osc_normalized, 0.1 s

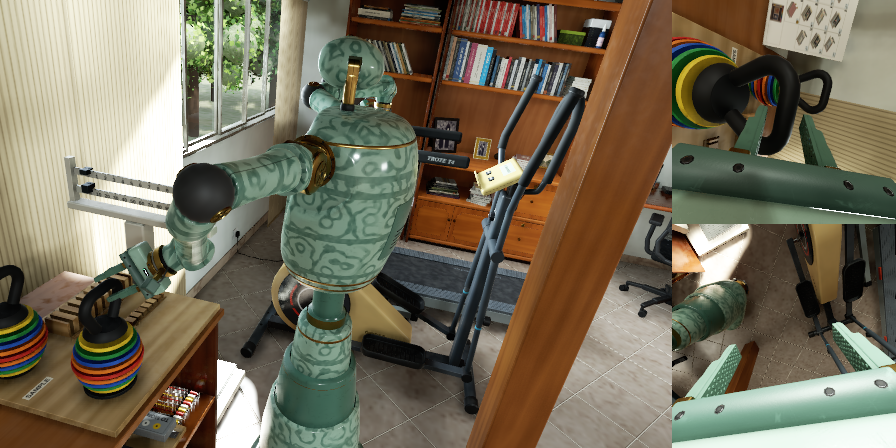R 84 -598 465, 0 0 -100, 0 -100 0, 110. L 343 490 285, 76 39 -51, 53 7 85, 40. Base. Camera -352 1074 853, 29 -87 -41, -92 -37 12

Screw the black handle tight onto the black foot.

[0.000, 0.000, 0.000, 0.000, 0.000, 0.000, -1.00, -0.029, -0.008, 0.013, -0.074, 0.075, 0.055, 0.28, 0.000, 0.000, 0.000]
